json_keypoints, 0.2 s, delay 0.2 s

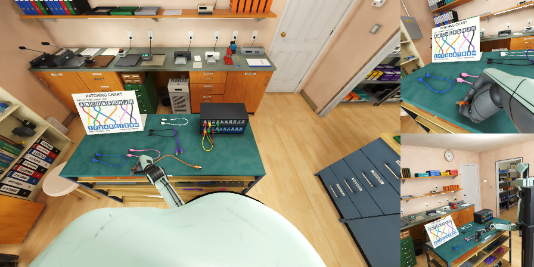R 195 565 876, -41 57 -71, 81 58 0, 0, tips 21 42 148, 22 68 150, 8 52 79, -13 49 71. Base. Head 30 52. Camera 95 37 1676, 53 31 -79, 50 -87 0
{"arm": {"points": [244.8, 496.5, 961.3, 187.2, 559.6, 876.4, 203.4, 571.3, 876.4], "thumb": [21.5, 42.1, 148.4], "index": [21.7, 67.8, 150.0], "middle": [8.2, 52.4, 79.3], "ring": [-13.2, 49.4, 70.8]}, "base": [0.0, 0.0, 0.000], "head": [0.523, 0.907]}

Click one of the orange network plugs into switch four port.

{"arm": {"points": [249.4, 489.9, 1025.3, 192.1, 555.3, 942.0, 209.0, 566.9, 942.0], "thumb": [20.6, 47.2, 147.4], "index": [22.8, 63.0, 148.1], "middle": [8.2, 53.4, 76.3], "ring": [-14.2, 51.8, 68.4]}, "head": [0.522, 0.907]}
